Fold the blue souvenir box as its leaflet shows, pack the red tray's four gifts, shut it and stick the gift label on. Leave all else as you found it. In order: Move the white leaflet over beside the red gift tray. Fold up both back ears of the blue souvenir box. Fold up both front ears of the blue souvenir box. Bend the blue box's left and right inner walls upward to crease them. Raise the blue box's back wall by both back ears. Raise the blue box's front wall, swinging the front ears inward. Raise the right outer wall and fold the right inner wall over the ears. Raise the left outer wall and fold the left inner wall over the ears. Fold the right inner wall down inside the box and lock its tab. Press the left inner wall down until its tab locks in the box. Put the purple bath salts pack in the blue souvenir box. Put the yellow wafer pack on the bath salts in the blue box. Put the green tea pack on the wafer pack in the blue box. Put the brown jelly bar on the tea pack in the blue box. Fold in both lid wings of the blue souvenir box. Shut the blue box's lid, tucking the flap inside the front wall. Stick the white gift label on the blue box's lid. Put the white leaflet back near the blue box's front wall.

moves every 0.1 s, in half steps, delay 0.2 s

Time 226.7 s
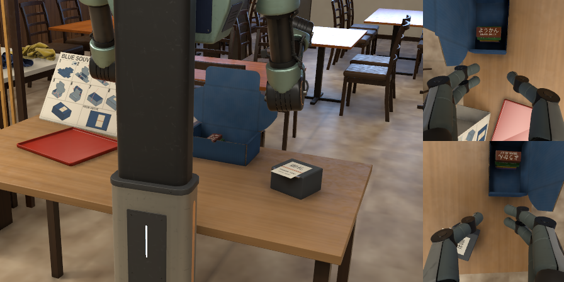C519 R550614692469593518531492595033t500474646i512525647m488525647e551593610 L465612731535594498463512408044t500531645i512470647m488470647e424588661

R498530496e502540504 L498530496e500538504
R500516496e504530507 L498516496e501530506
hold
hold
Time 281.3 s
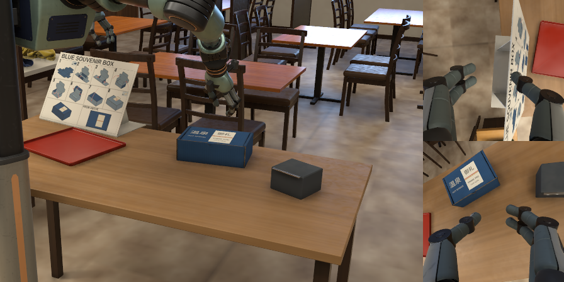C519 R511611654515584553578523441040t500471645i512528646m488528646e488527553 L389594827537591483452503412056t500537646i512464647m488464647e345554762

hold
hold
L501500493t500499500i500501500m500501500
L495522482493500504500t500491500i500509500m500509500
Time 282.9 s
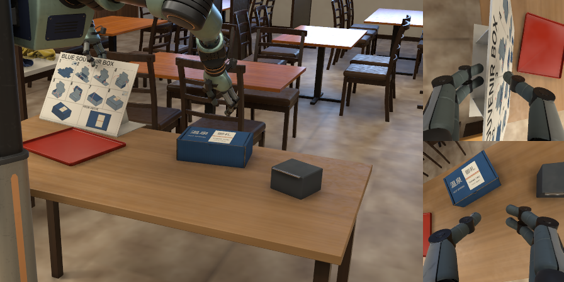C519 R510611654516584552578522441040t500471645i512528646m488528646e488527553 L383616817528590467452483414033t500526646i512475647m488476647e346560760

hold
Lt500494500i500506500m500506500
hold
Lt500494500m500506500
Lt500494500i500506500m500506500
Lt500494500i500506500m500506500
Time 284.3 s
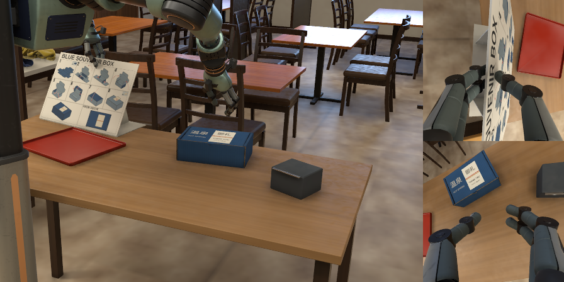C519 R510611654516584552578522441040t500471645i512528646m488528646e488527553 L383615817528590467452483414001t500511646i512491648m488493647e346560760

Lt500482490i500513493m500511494
Lt500483492i500514494
L498496496t500484492
hold
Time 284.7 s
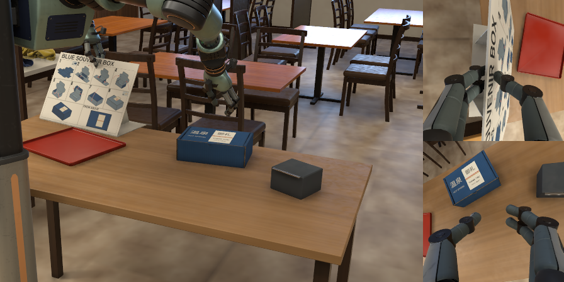C519 R510611654516584552578522441040t500471645i512528646m488528646e488527553 L383616817528590467452483414000t500508645i512491647m488494646e346560760

hold
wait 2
L496494493
L493490486
L486486478502500499500
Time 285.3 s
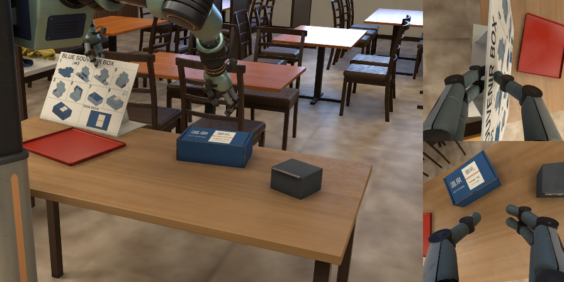C519 R510611654516584552578522441040t500471645i512528646m488528646e488527553 L383615817528590467452483414000t500508645i512491647m488494646e345560759

L482480471504498498500
L481478467504500498500
L480480465504500495500
L482480466504500495500
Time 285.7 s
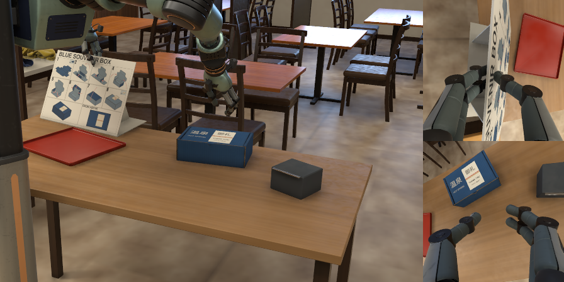C519 R510611654516584552578522441040t500471645i512528646m488528646e488527553 L380612811528591469452485413000t500508645i512492646m488494646e335567755

L482478466505500497500
L482478469505500497500
L482480469504500495500
L483476468503500496500
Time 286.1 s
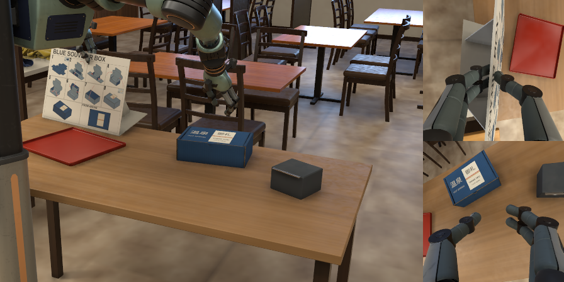C519 R510611654516584552578522441040t500471645i512528646m488528646e488527553 L376608805531591473452490413000t500508645i512493646m488494646e321569751

L482466469504500498500
L485458476
L493454486501500497500
L498450492501500497500
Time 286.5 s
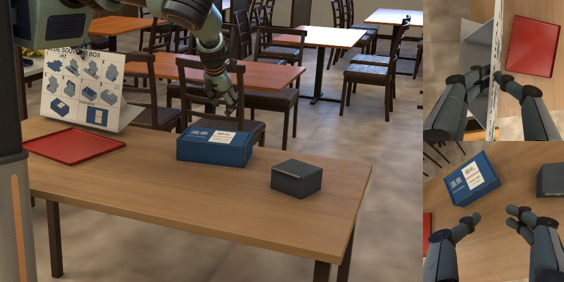C519 R510611654516584552578522441040t500471645i512528646m488528646e488527553 L373602799532591475452493413000t500508645i512493646m488494646e309564750

L498448496504500498500
L499462498
L499480498
hold
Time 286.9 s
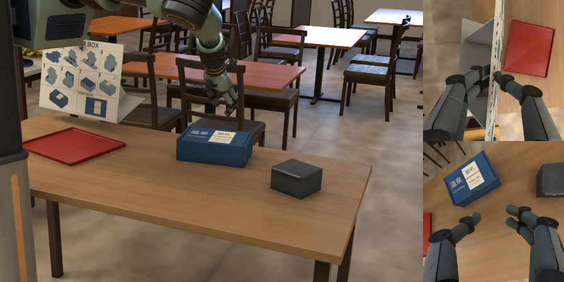C519 R510611654516584552578522441040t500471645i512528646m488528646e488527553 L373592798533591477452495412000t500508645i512493646m488494646e306559751

hold
L503496485
L510494468500498500500
L518494452500494500500
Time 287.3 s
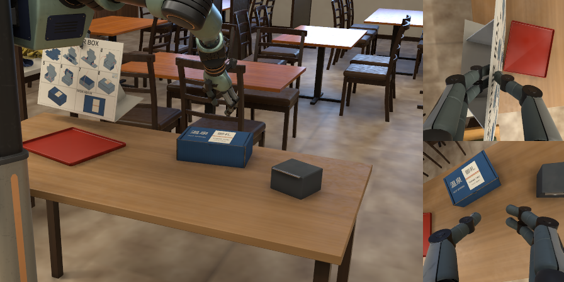C519 R510611654516584552578522441040t500471645i512528646m488528646e488527553 L373592797533591476452495412000t500508645i512493646m488494646e306559751

L522492439500492500500
L527492427500492500500
L532490418499492498500
L537490411499490498500
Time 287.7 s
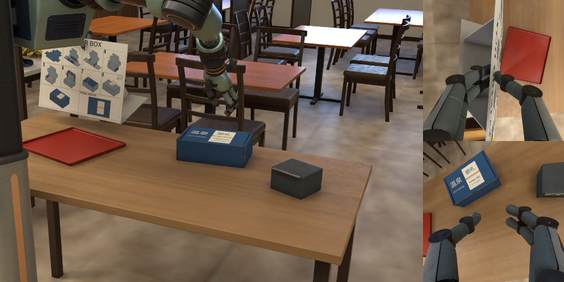C519 R510611654516584552578522441040t500471645i512528646m488528646e488527553 L379592785534592478457495410000t500508645i512493646m488494646e298554748

L539492403499490498500
L541492402499490498500
L541490402500488500500
L538490408500488500500
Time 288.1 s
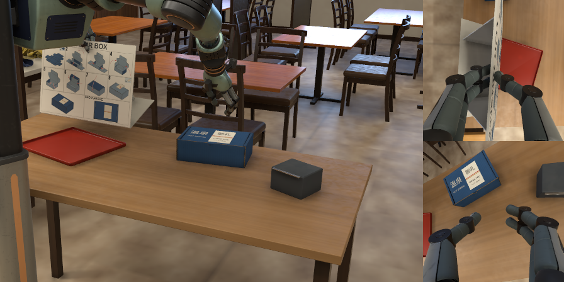C519 R510611654516584552578522441040t500471645i512528646m488528646e488527553 L388590762536591481465495407000t500508645i512493646m488494646e293550747

L533490417499490498500
L529492426499492498500
L524494438500494500500
L519494450500496500500
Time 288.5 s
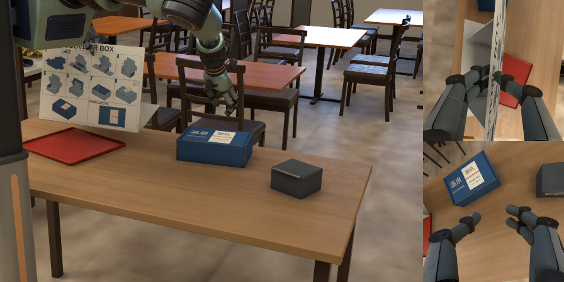C519 R510611654516584552578522441040t500471645i512528646m488528646e488527553 L396589745538591484472495404000t500508645i512493646m488494646e301567742

L513494464500496500500
L503496480
hold
L496498500
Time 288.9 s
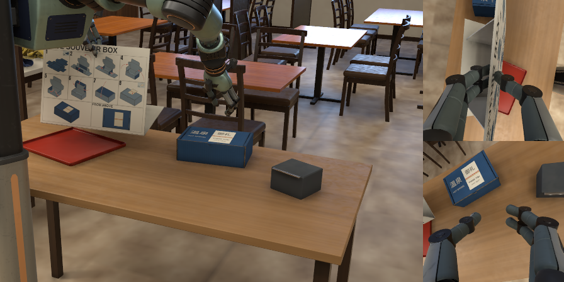C519 R510611654516584552578522441040t500471645i512528646m488528646e488527553 L399589738538591485474495404000t500508645i512493646m488494646e312581735

hold
hold
B497494501
B493482503
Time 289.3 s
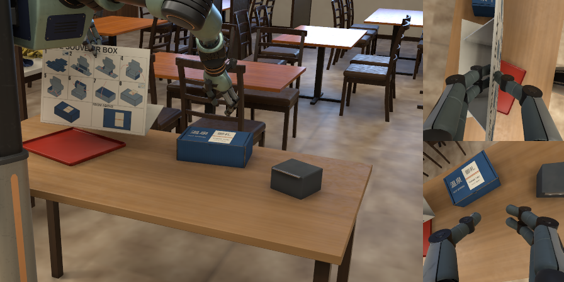C519 R510611654516584552578522441040t500471645i512528646m488528646e488527553 L398589739538591485474495404000t500508645i512493646m488494646e312581735

B487469506
B483458507
B479450508
Li500512494m500510496 B478445509
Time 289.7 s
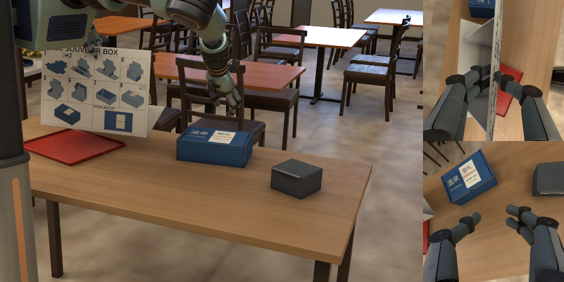C519 R515611643515584552579522443040t500471645i512528646m488528646e494527543 L402589725539591485475495403000t500508645i512493646m488494646e316581723

B477443510
B477443510
B478447510
L496498502 B481453509
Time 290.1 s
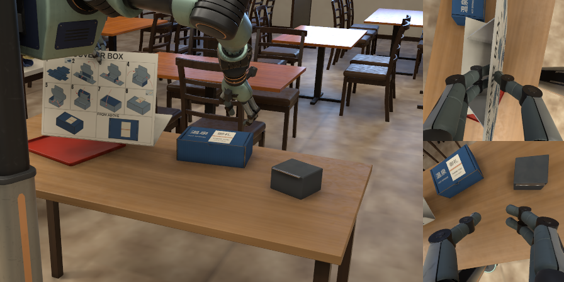C519 R525611624513584553580522445040t500471645i512528646m488528646e507527522 L410589703539591487478495403000t500508645i512493646m488493646e324581697

Lm500512495 B485464506
B489473504
B495487502
B499494501
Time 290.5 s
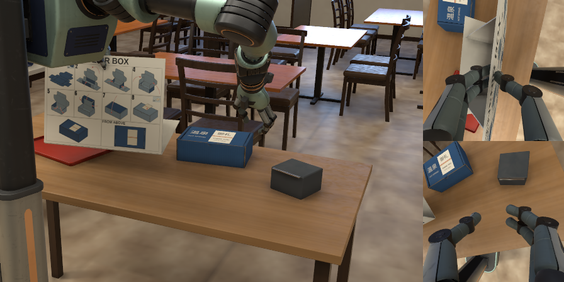C519 R533611609512583554581523447040t500471645i512528646m488528646e517527508 L416588686539591488480496402000t500508645i512493646m488493646e330581679

B502489501
B504476502
B505463503
B506452504
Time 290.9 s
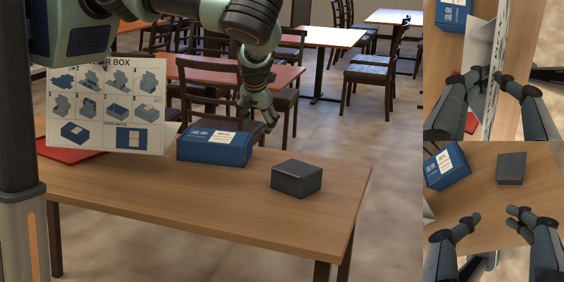C519 R535610609513584553582521447040t500471645i512528646m488528646e522527505 L418589686540591487481494402000t500508645i512493646m488493647e335582675

B508443504
B509439504
B509437504
B508439505
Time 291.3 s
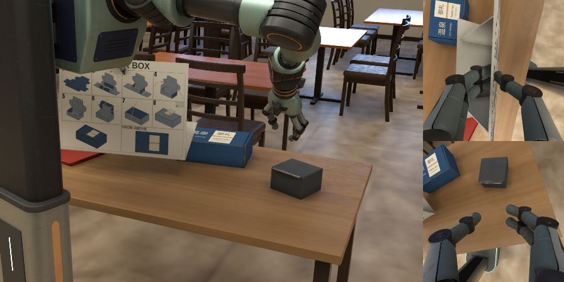C519 R557611596511584554582523448040t500471645i512528646m488528646e542527494 L439588671539591488482495402000t500508645i512493646m488493646e354582661

B508443505
B507451504
B506458503
B505469502
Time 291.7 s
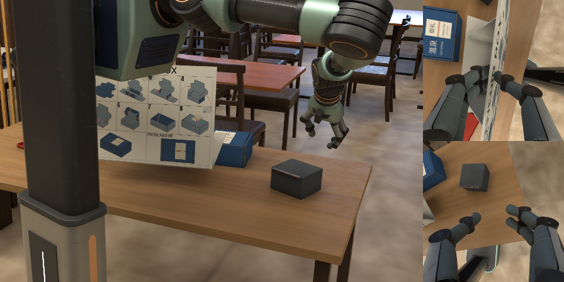C519 R578611585510584554583523449040t500471645i512528646m488528646e565527482 L459589658539591489483495402000t500508645i512493646m488493647e373581647

B503481501
hold
hold
hold
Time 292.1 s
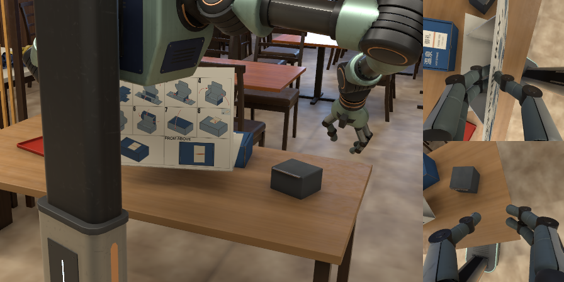C519 R587611580510584554583523449040t500471645i512528646m488528646e573527478 L468589653539591489483495401000t500508645i512493646m488493647e380581642

hold
hold
hold
hold
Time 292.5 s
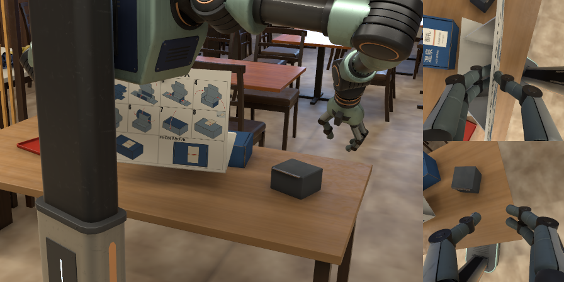C519 R584610581511584554583522449040t500471645i512528646m488528646e573527478 L465589654540591489483495402000t500508645i512493646m488493647e381582642

hold
hold
L488514495500496500500
L487532489500494500500
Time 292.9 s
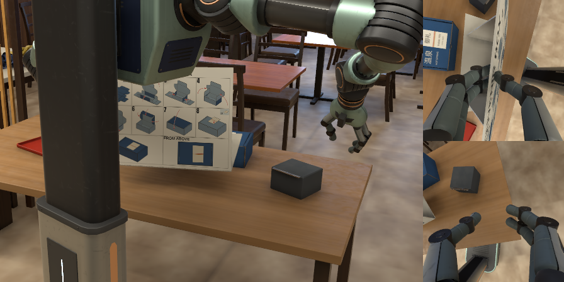C519 R585611581510584554583522449040t500471645i512528646m488528646e573527478 L466589654539591489483495402000t500508645i512493646m488493647e381582642

L489538488500494500500
L492536489500494500500
L494536492
L495538496499498498500
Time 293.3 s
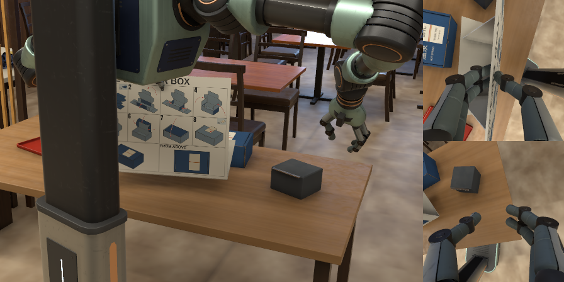C519 R585611581510584554583522449040t500471645i512528646m488528646e573527478 L464597652539591490488495401000t500508645i512493646m488493647e375582637

L497530499
L500520500
L505514497i500511495m500512494
L511512494
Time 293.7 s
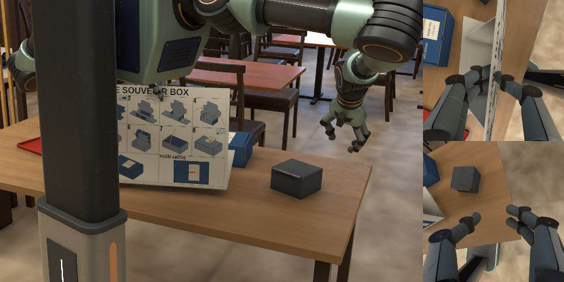C519 R585611581510584554583522449040t500471645i512528646m488528646e573527478 L464604652540591490489494401000t500508645i512493646m488493647e374585631

L513508495
L512508498
L509508504503500501500
L506510512
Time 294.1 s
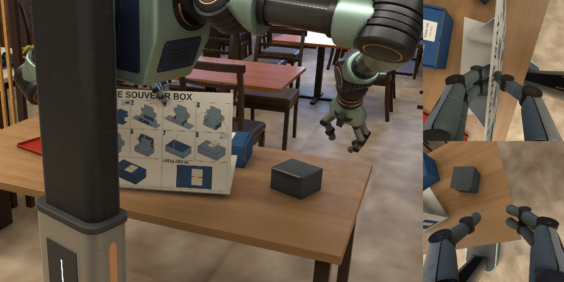C519 R585611581510584554583522449040t500471645i512528646m488528646e573527478 L467607651540591490489494401000t500508645i512493646m488493646e382592624

L505510522
L503510532504500498500
L502512535
L502512533504500500500
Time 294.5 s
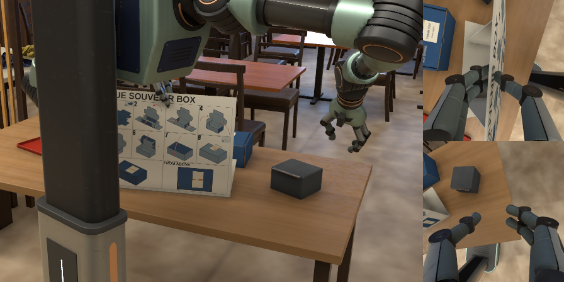C519 R585611581510584554583522449040t500471645i512528646m488528646e573527478 L469610657540591492489497401000t500508645i512492646m488494646e386594624

L502514533504500500500
L501516531506500499500
L500516530506500499500i500515494
L500516525506500499500
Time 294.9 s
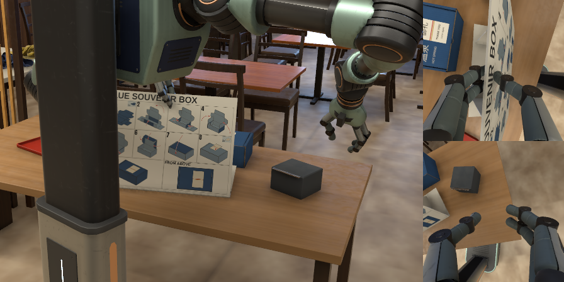C519 R585611581510584554583522449040t500471645i512528646m488528646e573527478 L470612664541591495489499401000t500507644i512490647m488494646e387593627

L499514521504500500500
L498512514504500500500t500486493i500517492
L497508506
hold
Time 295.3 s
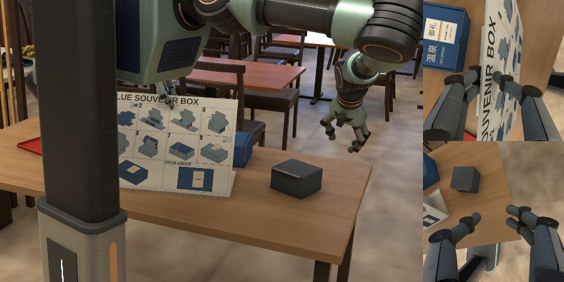C519 R585611581510584554583522449040t500471645i512528646m488528646e573527478 L471615669541591498489503401000t500507644i512489648m488493646e388593627

L496502497
hold
Lt500490495i500514494m500509496
L495502496t500497499i500505498m500503499
Lt500501500i500499500m500499500
Lt500502500i500498500m500498500
L498502496t500504500i500498499m500497499
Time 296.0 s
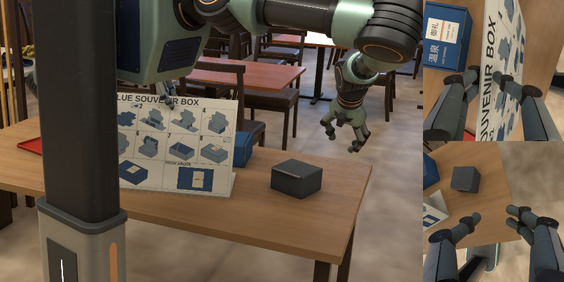C519 R585611581510584554583522449040t500471645i512528646m488528646e573527478 L471615670541591499489503401000t500507644i512487648m488492647e388593627

Lt500505500i500497499m500497499
Lt500513501i500490499m500487500
Lt500520501i500481498m500481500
Lt500520501i500479498m500480500
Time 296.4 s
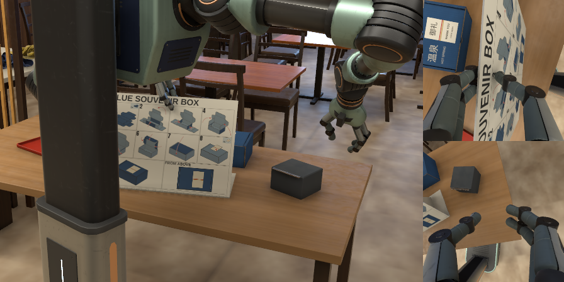C519 R585611581510584554583522449040t500471645i512528646m488528646e573527478 L471616669541591498489503401018t500517645i512480647m488483646e388594626

Li500489499m500487500
Li500497500
hold
L497498499t500501500
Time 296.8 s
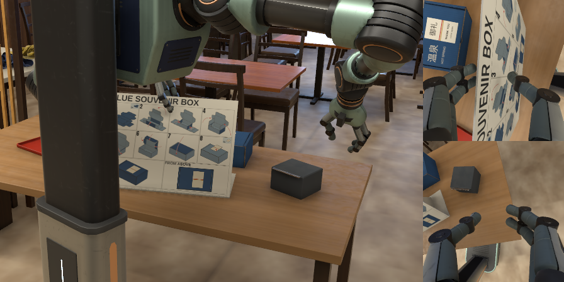C519 R585611581510584554583522449040t500471645i512528646m488528646e573527478 L471616669541591498489503401049t500533646i512466646m488467647e388594626

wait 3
L497496499
L497486504503500501500
L498476510506500499500
L499468512508500498500
L500464513509500500500
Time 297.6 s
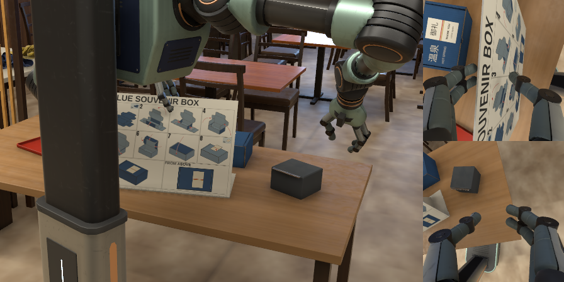C519 R585611581510584554583522449040t500471645i512528646m488528646e573527478 L471614670541591500489505401050t500534646i512467646m488467647e388593628

L500462513509500500500
L499460512510500497500
L498458513
L498456514500500500500
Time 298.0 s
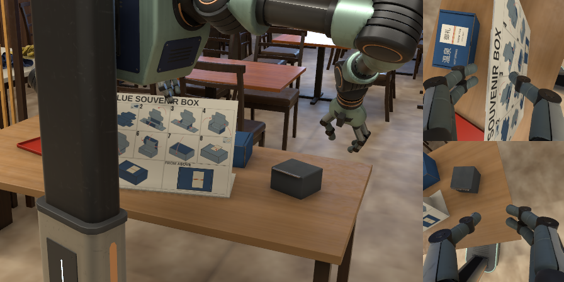C519 R585611581510584554583522449040t500471645i512528646m488528646e573527478 L471606673542591506489512401050t500534646i512467646m488467647e388591633

L500448518494500501500
L499444521488500502500
L500464513
hold
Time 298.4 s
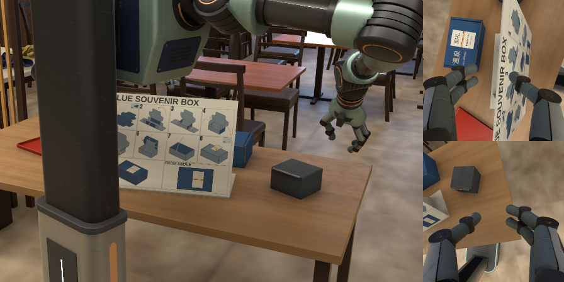C519 R585611581510584554583522449040t500471645i512528646m488528646e573527478 L471596677542591504489510401050t500534646i512467646m488467647e391586643

hold
L495498496
hold
hold
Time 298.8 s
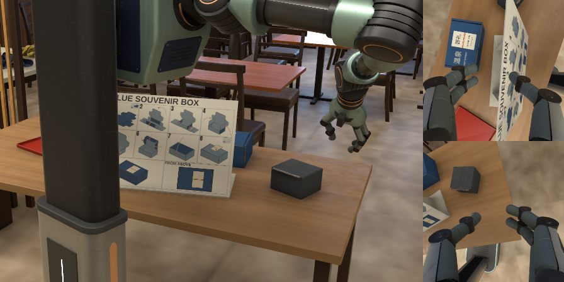C519 R585611581510584554583522449040t500471645i512528646m488528646e573527478 L472593678541591502489507401050t500534646i512467646m488467647e391585644

hold
hold
hold
L497498499
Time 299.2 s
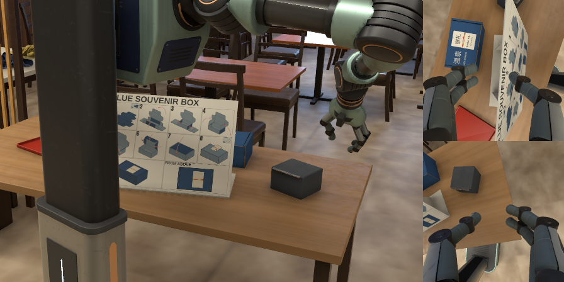C519 R585611581510584554583522449040t500471645i512528646m488528646e573527478 L472593678541591502489507401050t500534646i512467646m488467647e391585644

hold
hold
hold
hold
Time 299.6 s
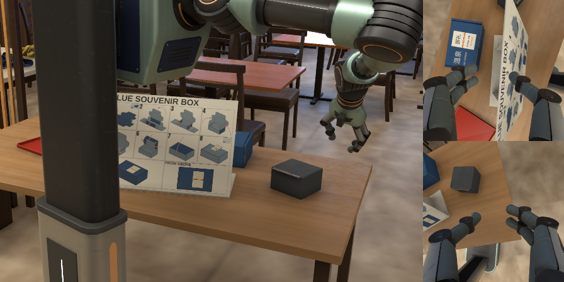C519 R585611581510584554583522449040t500471645i512528646m488528646e573527478 L472593678541591502489507401050t500534646i512467646m488467647e391585644

hold
hold
hold
hold
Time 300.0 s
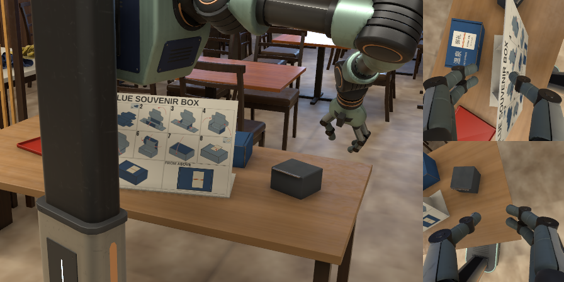C519 R585611581510584554583522449040t500471645i512528646m488528646e573527478 L472593678541591502489507401050t500534646i512467646m488467647e391585644

done
